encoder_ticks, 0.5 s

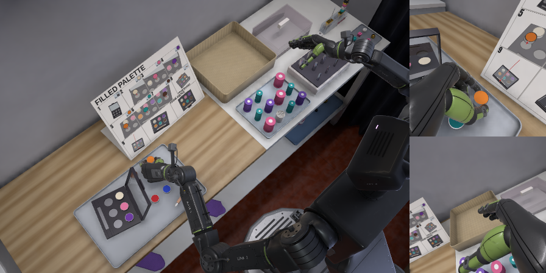R joints 17 70 2 119 -110 54 -95, 505 -306 294, 41 75 -52, 86 -51 -7, 96, tips 15 -12 123, 21 106 124, 4 106 125, -13 107 122, -28 104 102. L joints 29 32 -28 87 1 -61 107, 639 304 34, 61 -32 -73, -46 -89 0, 15, tips 16 -26 124, 15 -68 125, 6 -44 66, -10 -41 59, -21 -41 54. Torso joints 384. Base. Camera 72 558 1378, 33 -32 -89, -67 -74 1
2237,2847,2072,3403,797,2662,966,96,15,-12,123,21,106,124,4,106,125,-13,107,122,-28,104,102,2375,2409,1730,3043,2060,1357,3267,15,16,-26,124,15,-68,125,6,-44,66,-10,-41,59,-21,-41,54,384,0,0,2048

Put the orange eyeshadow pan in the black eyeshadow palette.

2238,2847,2072,3403,796,2662,966,96,15,-12,123,21,106,124,4,106,125,-13,107,122,-28,104,102,2452,2471,1763,3182,2177,1182,3201,1,16,-34,122,17,-59,123,6,-45,65,-10,-42,57,-21,-41,53,384,0,0,2048
